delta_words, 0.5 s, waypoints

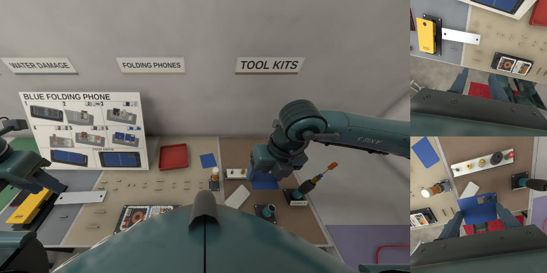R 172 369 193, -1 100 -1, 100 1 1, 76. L -384 325 140, 0 100 0, 100 0 1, 46. Base. Head 0 46. Camera 1355, 0 72 69, 100 0 0

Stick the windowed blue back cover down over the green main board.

R left 1 close 10 L left 1 tipaway 0 B484574500 E501500
